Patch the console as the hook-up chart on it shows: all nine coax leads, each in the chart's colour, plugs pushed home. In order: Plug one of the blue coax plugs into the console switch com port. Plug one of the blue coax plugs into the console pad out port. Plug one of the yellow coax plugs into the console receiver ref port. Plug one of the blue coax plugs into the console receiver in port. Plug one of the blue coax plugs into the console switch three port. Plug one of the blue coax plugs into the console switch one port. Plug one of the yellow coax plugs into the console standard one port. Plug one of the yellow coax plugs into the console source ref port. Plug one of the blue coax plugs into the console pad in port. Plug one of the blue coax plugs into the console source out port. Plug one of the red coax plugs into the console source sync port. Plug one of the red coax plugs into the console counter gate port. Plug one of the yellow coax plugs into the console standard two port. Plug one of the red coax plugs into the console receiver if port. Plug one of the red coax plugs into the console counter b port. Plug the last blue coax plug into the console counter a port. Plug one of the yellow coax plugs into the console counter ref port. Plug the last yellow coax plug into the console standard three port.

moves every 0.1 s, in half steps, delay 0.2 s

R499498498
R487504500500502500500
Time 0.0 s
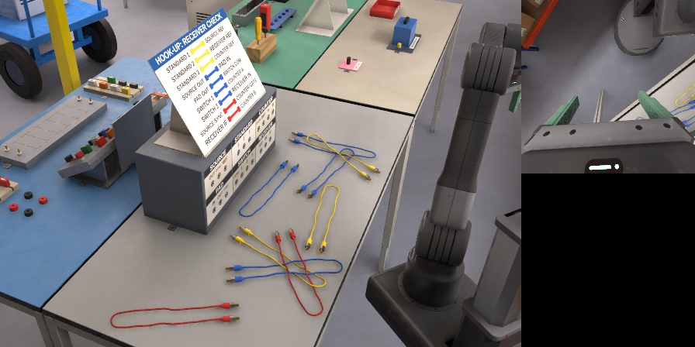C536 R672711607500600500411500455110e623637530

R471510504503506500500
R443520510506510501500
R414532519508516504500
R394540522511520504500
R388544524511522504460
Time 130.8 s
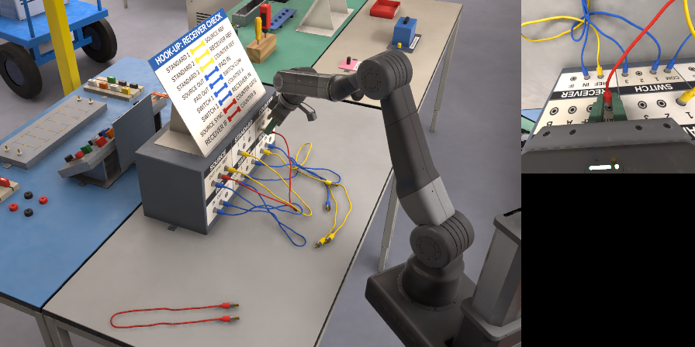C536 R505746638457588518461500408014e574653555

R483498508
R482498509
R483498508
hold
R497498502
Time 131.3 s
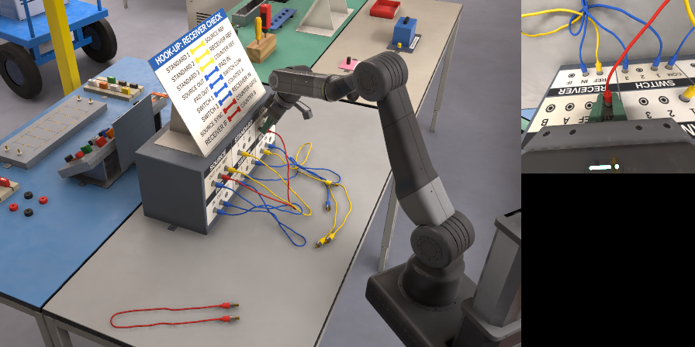C536 R502746639458589517461500408014e572655557

R503498500
R504498499
hold
hold
R502498499500500500516
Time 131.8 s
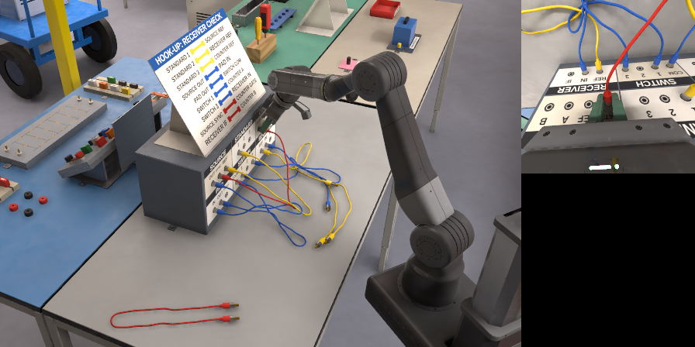C536 R501746639457588518461500408014e572655557

hold
hold
hold
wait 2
R508490497500504500500
R515474494500508500500
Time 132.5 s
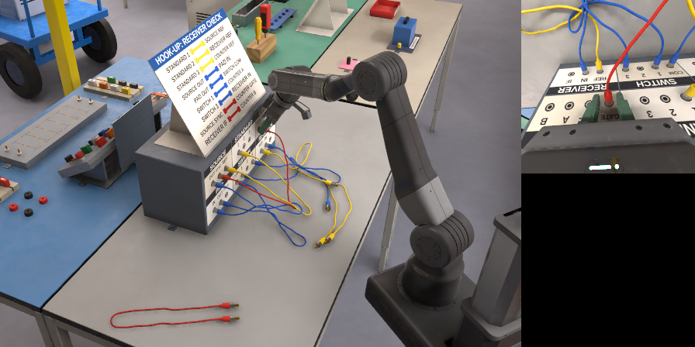C536 R501746639457588518461500408030e572655557

R526464488501520502500
R538466484500542500500
R542476483500556500500
R542490486500560500500
R539502489500562500500
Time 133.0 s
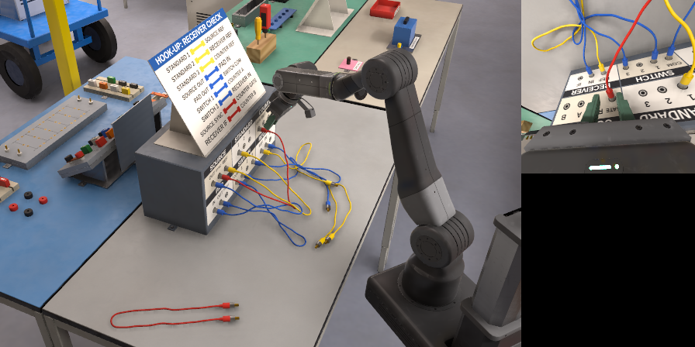C536 R509739636464588530436500423030e577649548

R536508488500562500500
R536510485500562500500
R539512486500564500500
R539514486500568500500
R541518485500570500500
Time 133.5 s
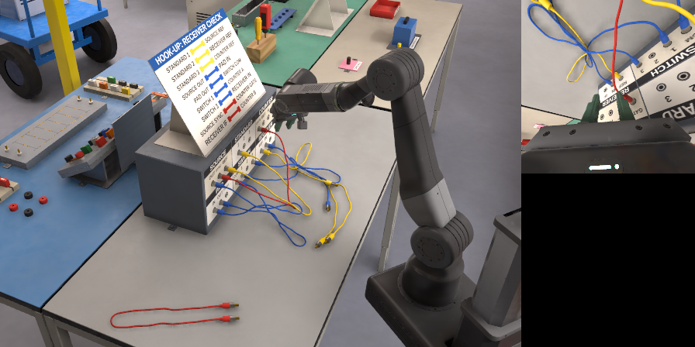C536 R519741633486588545404500471030e577647543

R544518485500572500500
R544520482500574500500
R544524482500576500500
R545526484500578500500
R546528481500578500500
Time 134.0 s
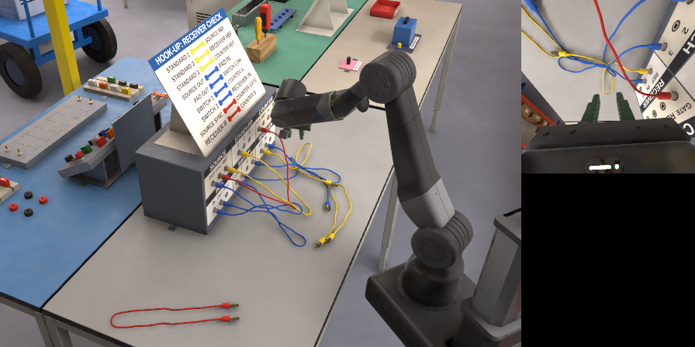C536 R529746629515588544405500532030e573648543

R546528481500578500500
R546530481499578498500
R546532481499578498500
R544536479500578500500
R544538479500578500500
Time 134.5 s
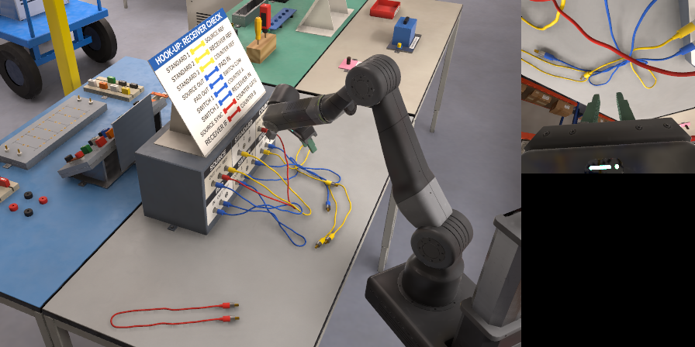C536 R541755625541588522452500588030e567654550

R543542481500576500500
R540546480500574500500
R537548482500568500500
R531550484500556500500
R522544489500538500500
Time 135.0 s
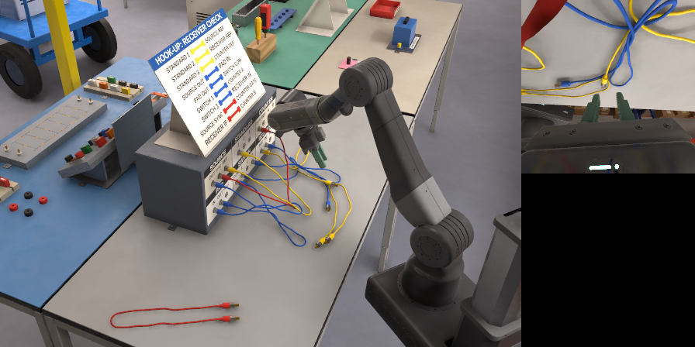C536 R552767619546588489522500598030e565661560

R512534493500520500500
R505520496500508500500
R502508499
hold
hold
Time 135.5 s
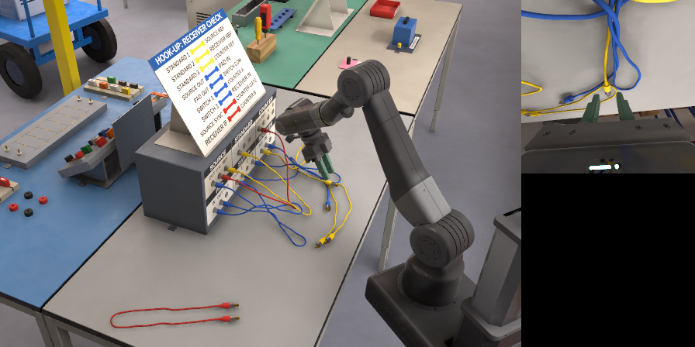C536 R556776617542588478546500589030e565666567

hold
R509506496502498503497
R516516495504496505500
R513524498
R506528498500500503500
R502524499
R502514499501500502500
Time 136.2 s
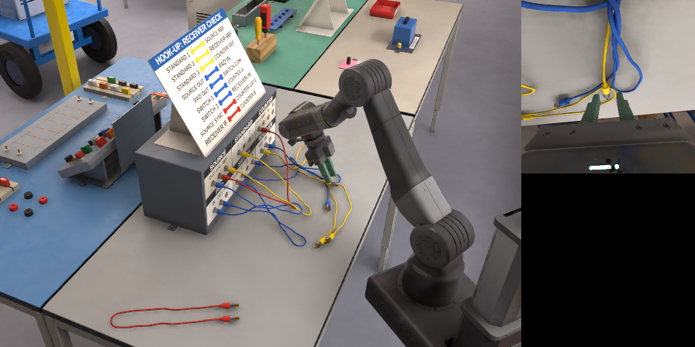C536 R558779617540589480544500590030e565665567

hold
hold
hold
R502500499500500500473
hold
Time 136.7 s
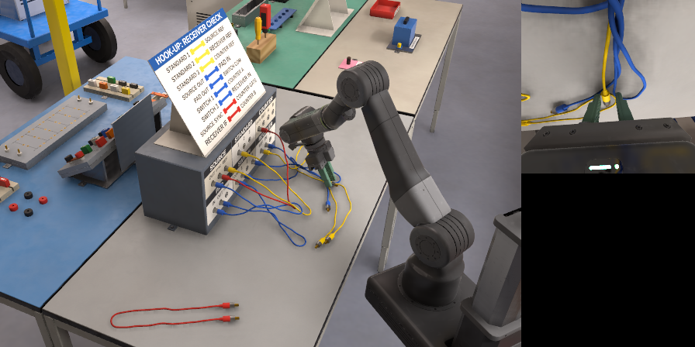C536 R558783617540590480544500590027e565667569

hold
hold
hold
hold
R502494499
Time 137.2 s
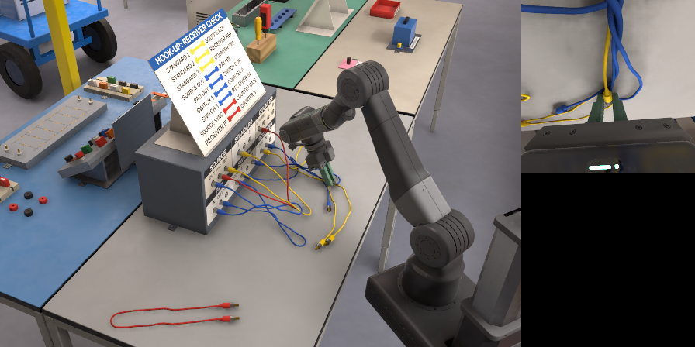C536 R558783617540590480544500590014e565667569

R502488499
R502480499
R502470499
R502464499
R502462499
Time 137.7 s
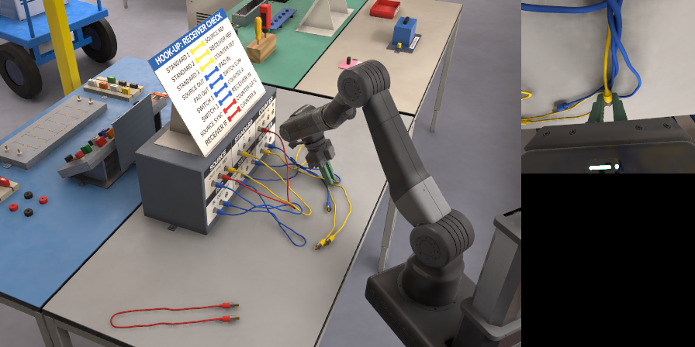C536 R558781617539590480544500590014e565666568

R502468499
R502478499
R502486499
hold
hold
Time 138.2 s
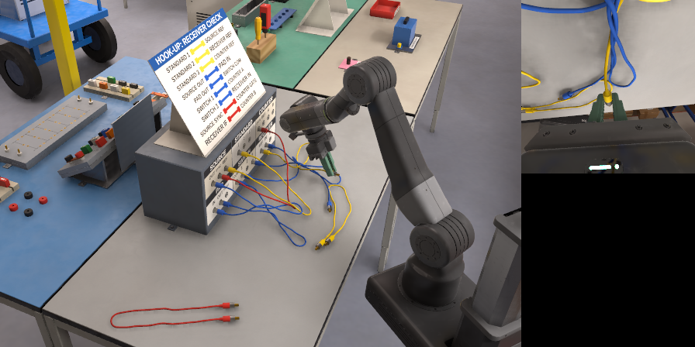C536 R558773617540590480544500590014e568662565

R500498500
hold
hold
hold
R499486498500494500500
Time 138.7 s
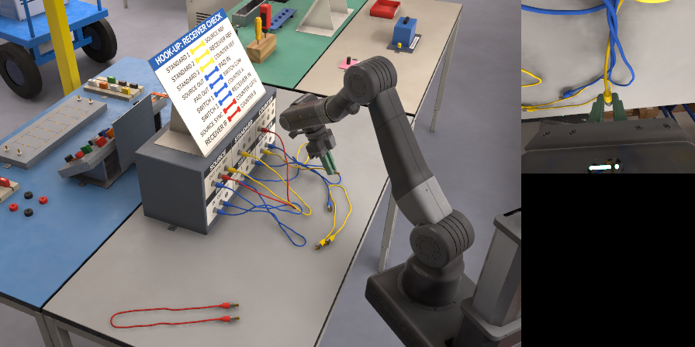C536 R558772617540590480544500590014e568662565

R493472498500486500500
R484462495500466500500
R472462493500448500500
R465466494502436499500
R461472494500430500500
R458474494500428500500
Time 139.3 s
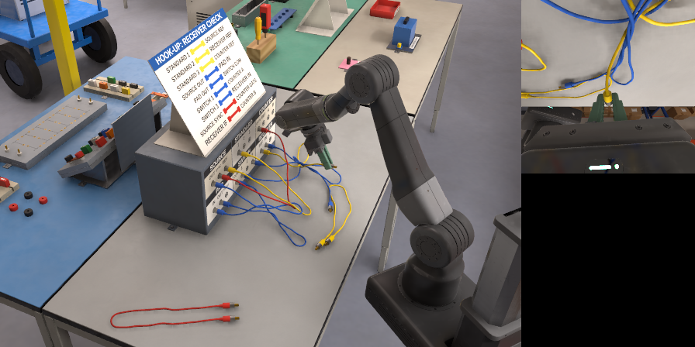C536 R553764616544590493515500599014e567657556

R460478493500428500500
R460478493500428500500
R461478494500428500500
R461478494500428500500
R458478494501428502500
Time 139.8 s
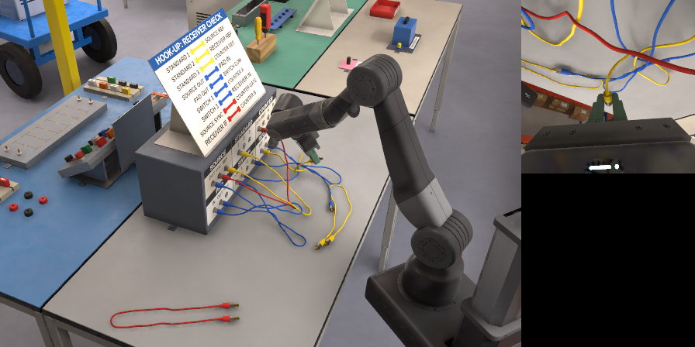C536 R541758615539589523449501586014e568651545

R457478492501428502500
R460480493500428500500
R460478493500428500500
R460478493501428502500
R460480490501430502500
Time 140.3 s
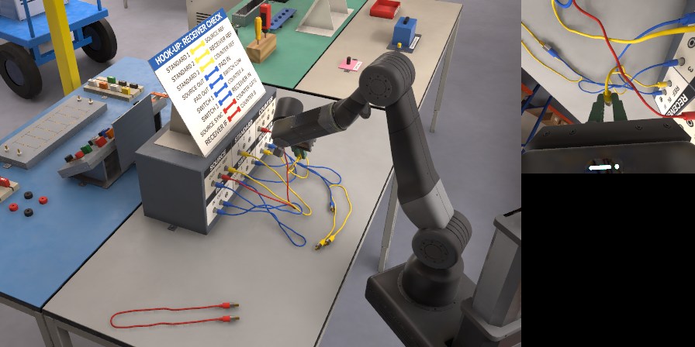C536 R531753614519589542408501540014e573647538

R460480490500430500500
R461480491500432500500
R462480493501436502500
R465484494500440503500
R465486494500442500500
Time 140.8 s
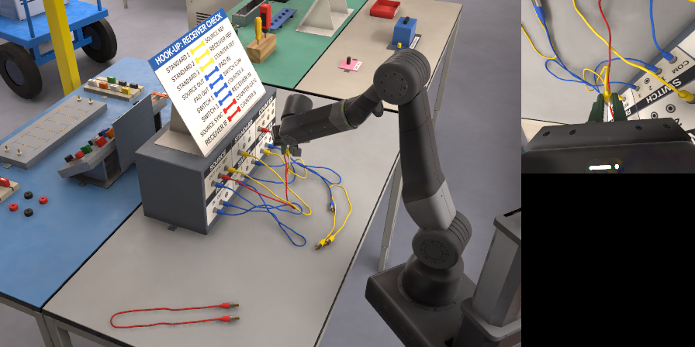C536 R519748612489589545403501474014e579643533

R465486494500444500500
R465488494500444500500
R464492495500446500500
R460496497500450500500
R457502502500458500500
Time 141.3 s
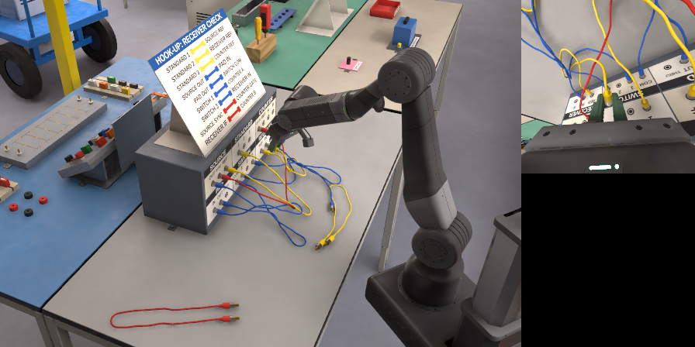C536 R508744610465589530435500424014e581643535

R456506505500468500500
R468508507498482501500
R481508504500492503500
R492504503501498502500
hold
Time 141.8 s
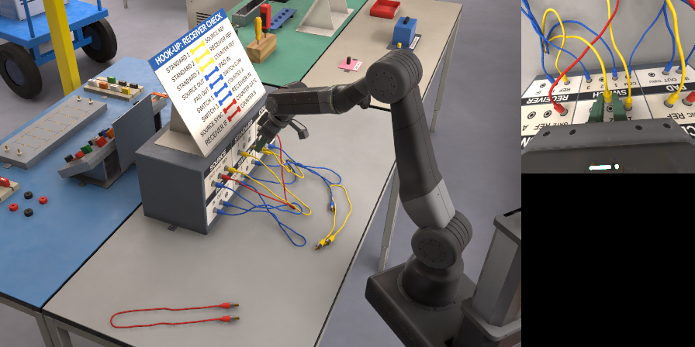C536 R497746611457589518460499408014e575647540

R502498499
hold
hold
R494498502
R486498505
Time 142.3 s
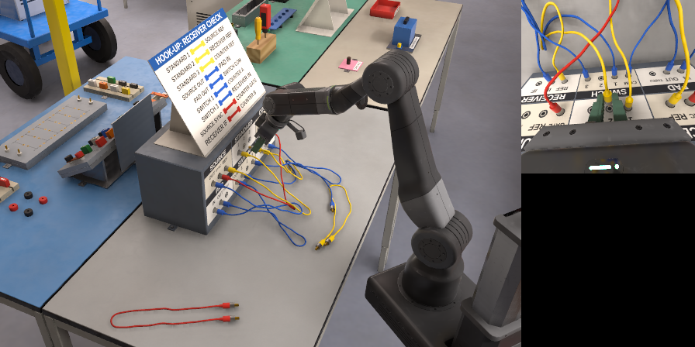C536 R496746612457588519460500408014e574647540

R486500505
R488500504
R488498504
R486496505
R483498508
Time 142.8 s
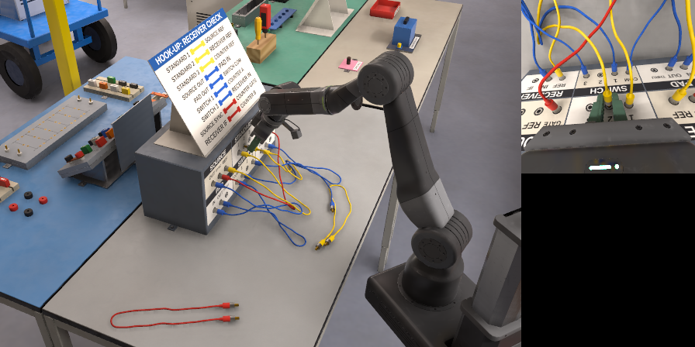C536 R492746613457588519460500408014e572649542

R482498509
R483500508
R485500506
R497498502
R502498499
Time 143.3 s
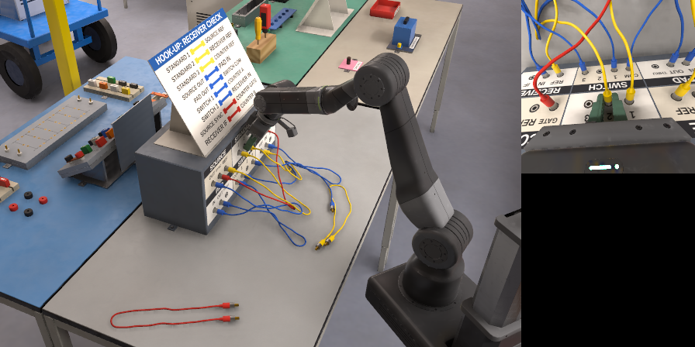C536 R490746614458589518460500408014e570650543

R504498499
hold
R502498499501500502500
hold
hold
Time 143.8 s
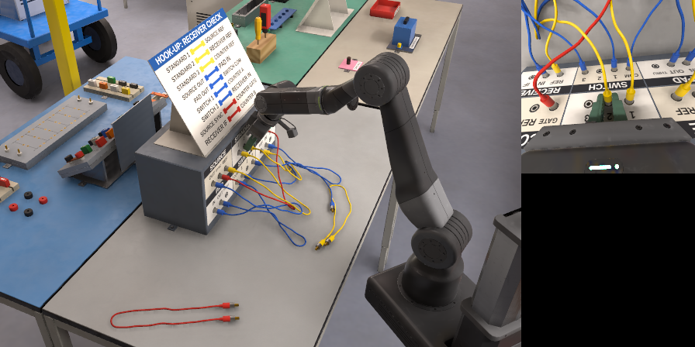C536 R490746614457588519460500408014e570650543

R502498499500500500516
hold
hold
hold
R505496496
R508484491500502500500
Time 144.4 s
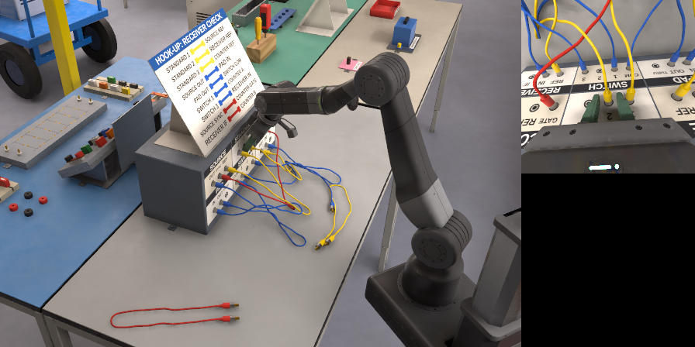C536 R490746614457588519460500408030e570650543

R511470482500508500500
R511464457500518500500
R507466432500530500500
R501478422500536500500
R497490422500538500506
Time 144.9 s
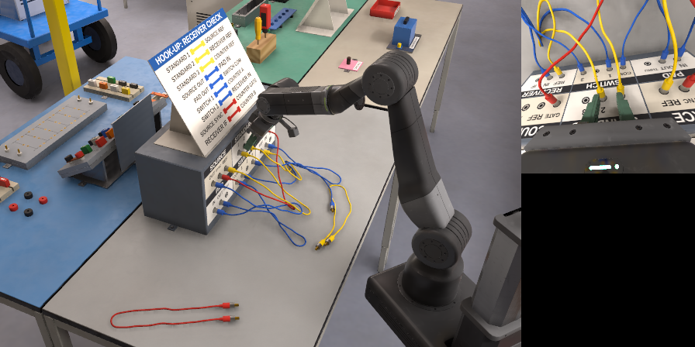C536 R491740607459588523451500413030e574647538

R497500422500540500500
R495504419500540500500
R492506416498542501500
R493508413498544501500
R493508408500548500500
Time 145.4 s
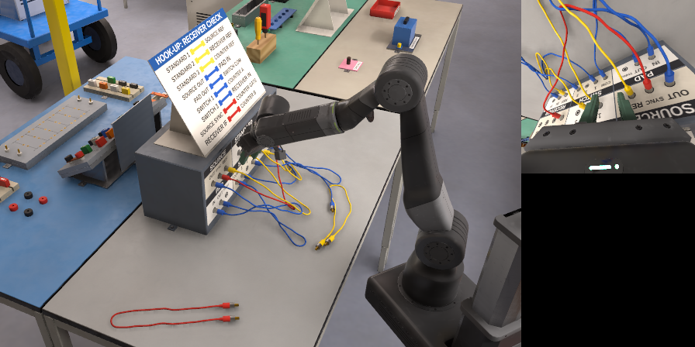C536 R490739585470588536423501436036e577643524

R491510402500550500500
R491514397498552501500
R491516394498554501500
R490518390497556500500
R490522390497556500500
